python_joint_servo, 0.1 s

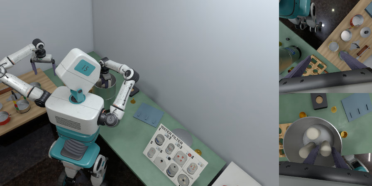R joints 126 9 -120 87 -51 73 106, 457 -26 278, 0 0 -100, -70 -71 0, 56. L joints 10 116 19 113 -54 104 -131, 302 386 406, 0 0 -100, -32 95 0, 128. Torso joints 352. Base. Camera -756 -521 1586, 69 11 -72, 28 -95 11
right.servo_j([2.208, 0.161, -2.101, 1.516, -0.893, 1.276, 1.857])
right.gripper.move(0.056)
left.servo_j([0.171, 2.024, 0.338, 1.977, -0.937, 1.821, -2.283])
left.gripper.move(0.128)
torso.move(0.352)
base.move(0.000, 0.000, 0.000)

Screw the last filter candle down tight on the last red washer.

right.servo_j([2.161, 0.188, -2.038, 1.518, -0.957, 1.315, 1.455])
left.servo_j([0.170, 2.024, 0.338, 1.978, -0.938, 1.819, -2.283])
